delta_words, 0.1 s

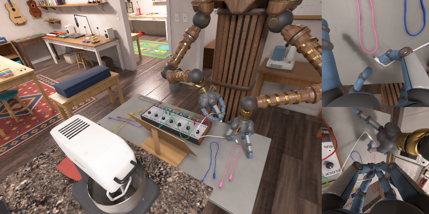R 285 654 748, 47 82 -34, 5 -41 -91, 4, tips 0 -12 179, 11 0 178, 0 12 178, -14 0 179. L 424 842 736, 0 100 0, -100 0 -9, 36, tips 0 27 163, 146 0 158, 0 -28 163, -146 0 157. Base. Camera 879, -5 59 80, 100 9 0

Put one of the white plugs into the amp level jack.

R right 0 close 4t498529479i464501471m496462471r543498465 L down 25 tipaway 0 close 8t500495500i500500500m500505500r501500501 B500500500
